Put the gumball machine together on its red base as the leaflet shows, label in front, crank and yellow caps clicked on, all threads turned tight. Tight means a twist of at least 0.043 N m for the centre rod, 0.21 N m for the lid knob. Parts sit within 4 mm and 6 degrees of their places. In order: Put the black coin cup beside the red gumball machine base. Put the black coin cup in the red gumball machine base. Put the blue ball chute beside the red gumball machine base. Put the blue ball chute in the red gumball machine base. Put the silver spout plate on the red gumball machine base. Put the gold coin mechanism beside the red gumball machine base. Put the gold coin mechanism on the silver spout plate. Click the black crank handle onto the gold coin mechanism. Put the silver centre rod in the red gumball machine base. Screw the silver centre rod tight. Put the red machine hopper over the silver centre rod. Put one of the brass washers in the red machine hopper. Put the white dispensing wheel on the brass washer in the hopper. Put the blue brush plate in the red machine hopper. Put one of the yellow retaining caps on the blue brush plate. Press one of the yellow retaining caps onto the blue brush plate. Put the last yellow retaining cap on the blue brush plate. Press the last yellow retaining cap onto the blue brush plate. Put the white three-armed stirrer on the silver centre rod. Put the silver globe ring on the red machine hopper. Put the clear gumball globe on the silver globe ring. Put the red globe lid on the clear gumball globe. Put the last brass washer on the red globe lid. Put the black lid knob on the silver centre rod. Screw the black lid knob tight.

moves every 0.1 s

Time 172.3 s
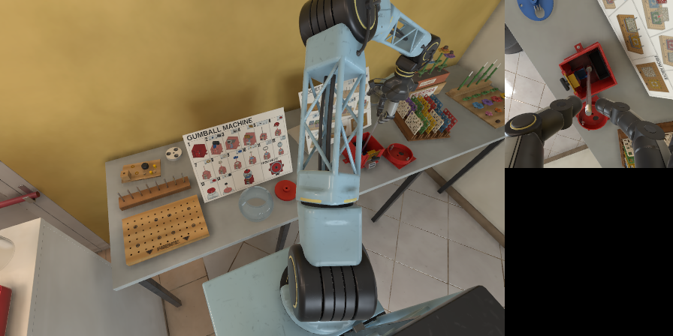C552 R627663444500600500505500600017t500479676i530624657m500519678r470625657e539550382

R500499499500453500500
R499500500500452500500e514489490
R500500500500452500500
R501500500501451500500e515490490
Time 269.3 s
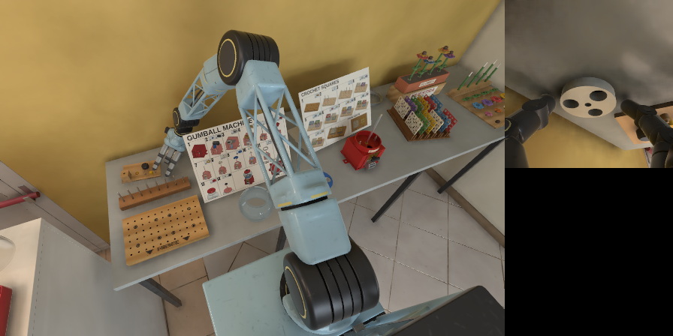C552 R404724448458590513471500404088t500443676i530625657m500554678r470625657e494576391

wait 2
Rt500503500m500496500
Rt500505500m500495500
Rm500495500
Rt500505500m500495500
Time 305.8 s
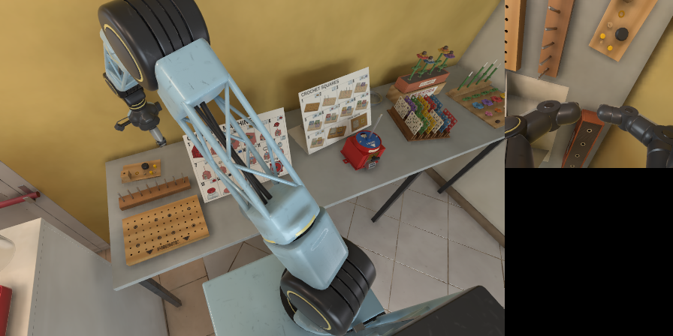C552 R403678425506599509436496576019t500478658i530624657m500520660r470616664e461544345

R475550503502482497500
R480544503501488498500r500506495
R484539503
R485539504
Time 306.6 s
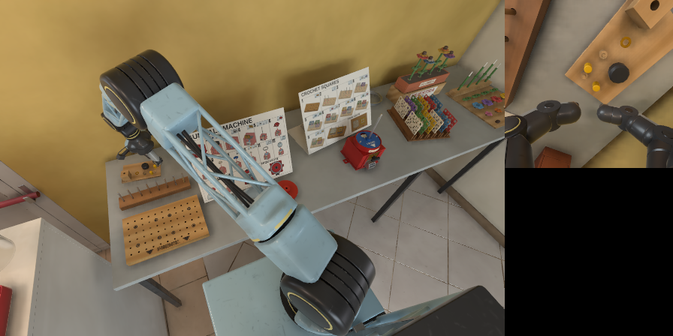C552 R387713427508599511422499563019t500478658i530624657m500520660r470622659e445572355

R492519502
R497507501r500503497
R500499500
Rr500503497
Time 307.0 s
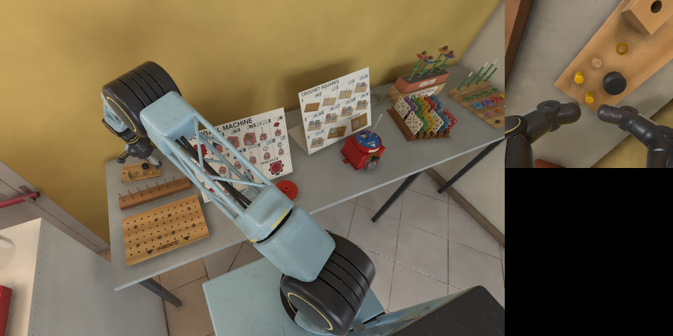C552 R384718428508599512422499563019t500478658i530624657m500520660r470622660e443577356

R500501500r500504496
R501510501
R501519503
R501522503
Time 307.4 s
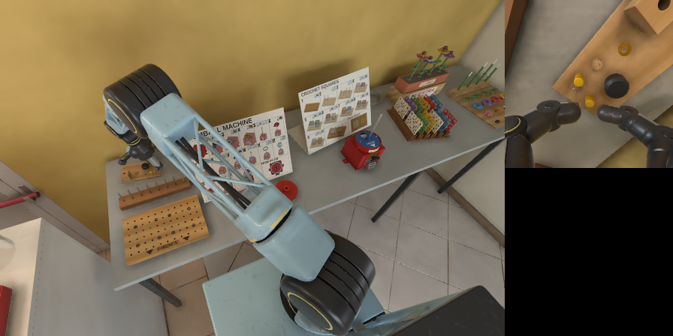C552 R385722428508599512422499563019t500478658i530624657m500520660r470621660e442580357

R500516502
R501508500
hold
hold
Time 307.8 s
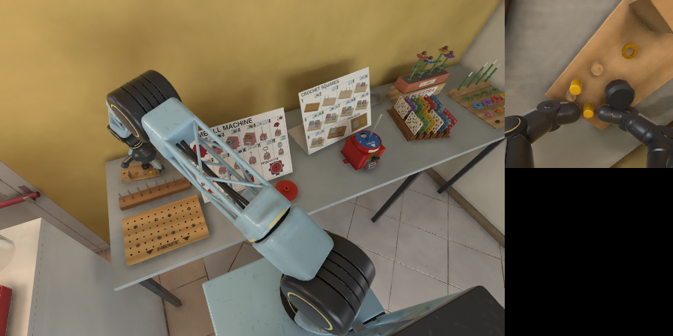C552 R385726429508599512422498563019t500478658i530624657m500520660r470621660e442583358

hold
Rt500502500m500498500r500503497
Rt500505500m500495500
hold
Rt500504500m500495500r500504496
Rt500503500m500495500
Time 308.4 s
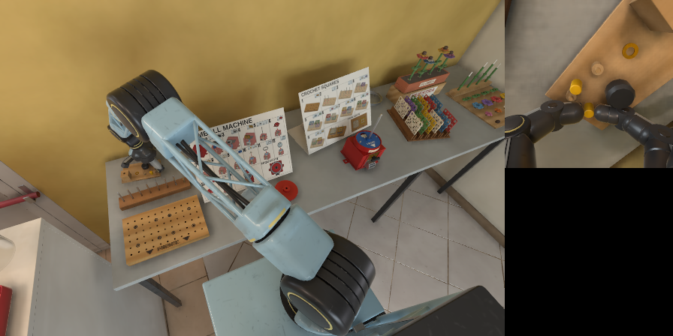C552 R385726429508599512422498563010t500482658i530624657m500516660r470620661e442583358

Rt500499499m500499499
Rt500500499i500495504m500497498r500502498
Ri500493506r500499501
Rt500503499i500492506m500496498r500497502
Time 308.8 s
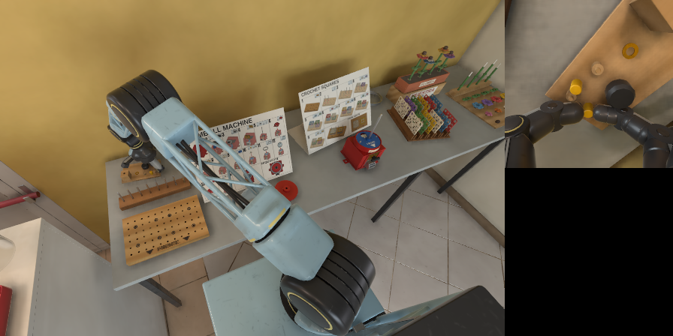C552 R385726429508599512422498563010t500482658i530621660m500515660r470618663e442583357

Ri500492506m500497499r500497502
Ri500492506r500497502
Ri500493505m500497499r500494504
Ri500492505r500493505
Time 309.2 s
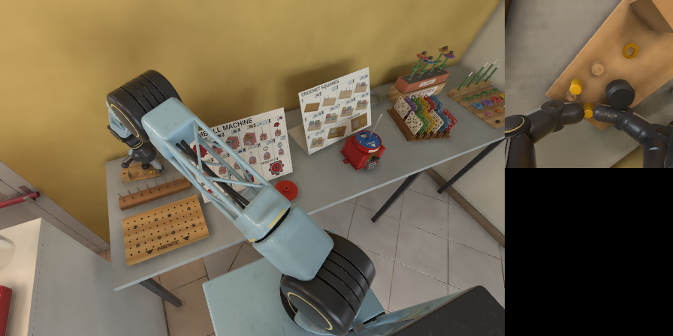C552 R385726429508599512422498563009t500483658i530612667m500514660r470614665e442583358

R500498500m500496498
R500490500r500495503
R500481500
R501470498
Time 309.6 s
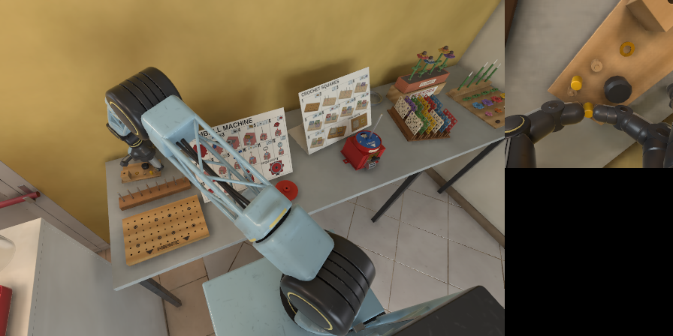C552 R385722429507599512422498563008t500483658i530606670m500514660r470607670e443580357

R503464495i500499501r500498501
R507461492
R511463490
R516464489
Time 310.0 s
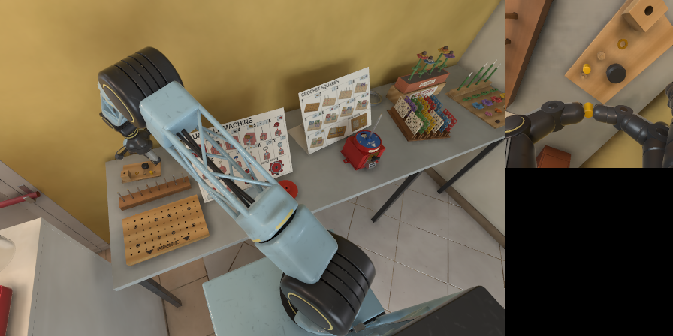C552 R387707426507599512422498563008t500483658i530606671m500514660r470605671e447567353

R520463487
R525461485e518459482
R530458483
R536455481
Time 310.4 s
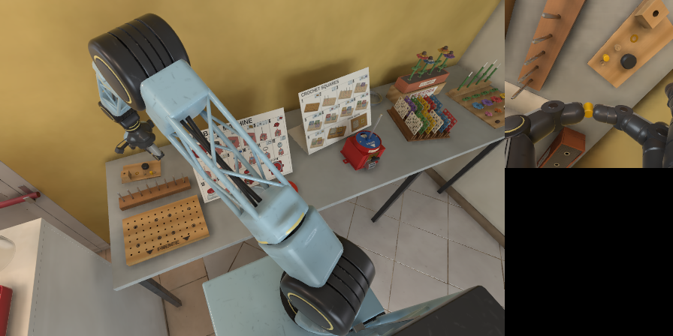C552 R397692420507599512422497563008t500483658i530605671m500514660r470605671e454550346

R543453480
R548453479
R550455479
R552457480
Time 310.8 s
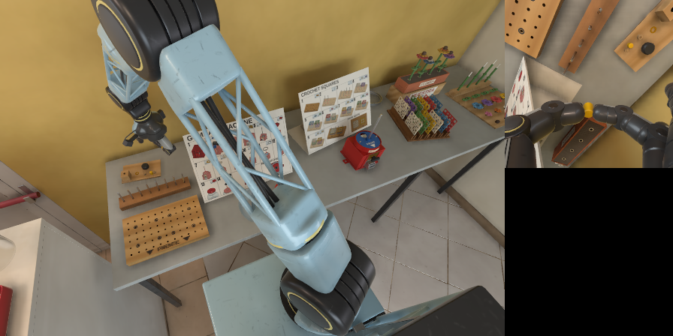C552 R415673411506599513422497563008t500483658i530605671m500514660r470605671e470530335

R554459481
R556461483499499499500
R558463484
R561467487
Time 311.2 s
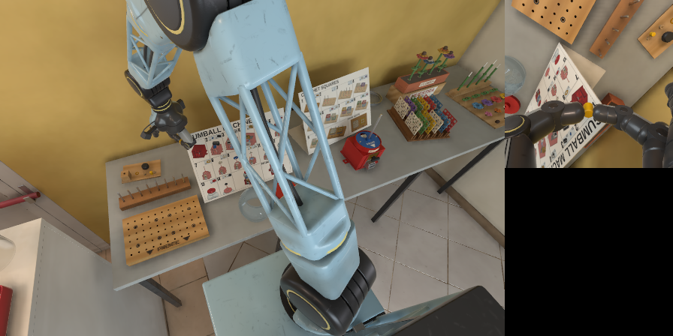C552 R438657403506599513421497562008t500483658i530605671m500514660r470605671e489515324

R563471489
R566477494
R568482498
R570489504
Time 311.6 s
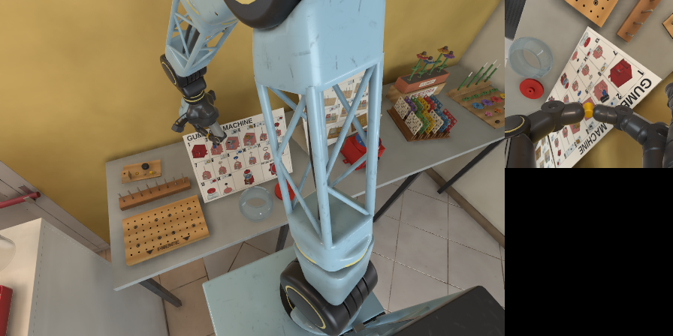C552 R464647400506599512421497562008t500483658i530605671m500514660r470605671e507507313

R569495509
R568502514
R567508517500500498500
R567512520
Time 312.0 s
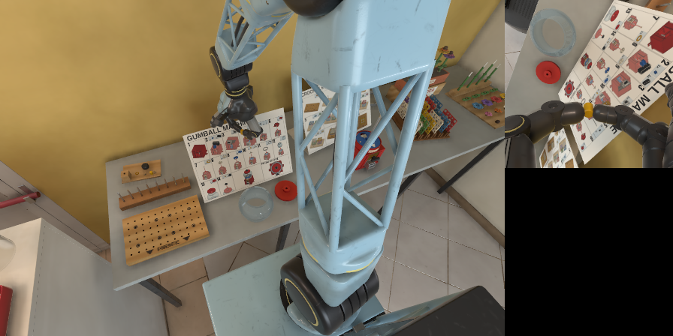C552 R492647405507599512421498562008t500483658i530605671m500514660r470605671e516505312

R565514521
R564515523
R564516524
R564516524
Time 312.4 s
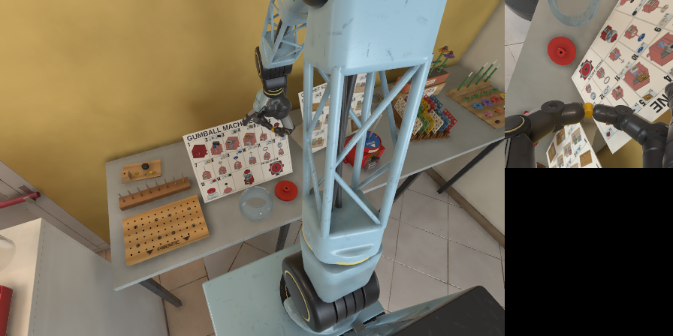C552 R519653414507599512421499562008t500483658i530605671m500514660r470605671e520506320

R564516523e510510528
R564515522e513510528
R565514521e517511528
R566512520e521511528
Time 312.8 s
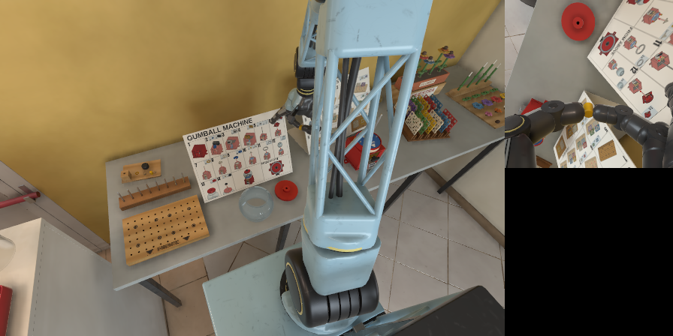C552 R546659423508599512421499562008t500483658i530605671m500514660r470605671e526511332

R566511520501500500500e524512527
R566511520
R566512518
R566513517
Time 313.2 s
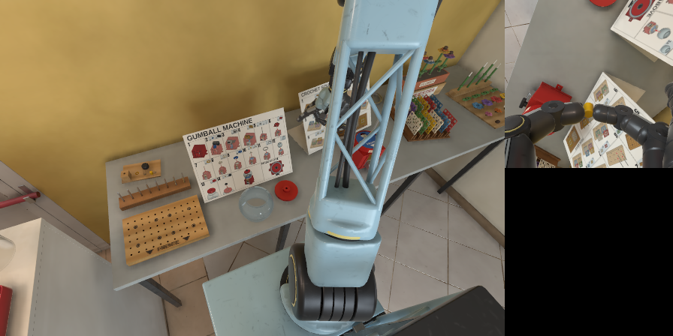C552 R573664431507599512421498562008t500483658i530605671m500514660r470605671e537516344

R566515517
R565518516
R562521515
R554525513
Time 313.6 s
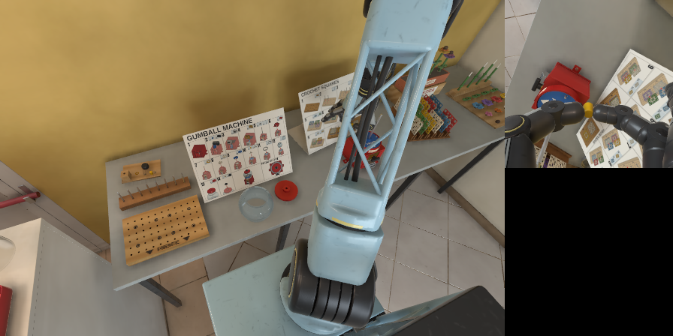C552 R600671437507599512421499562008t500483658i530605671m500514660r470605671e552525354

R544528510
R532533507
R522536504e518523520
R511536502e512521518
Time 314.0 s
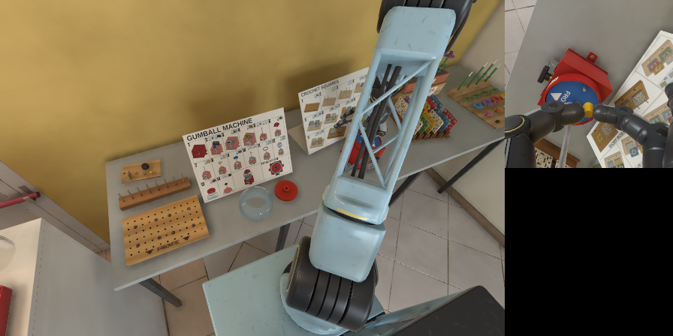C552 R615684440507599512421499562008t500483658i530605671m500514660r470605671e563535363

R504531501e509517514
R500519500e505510508
hold
hold
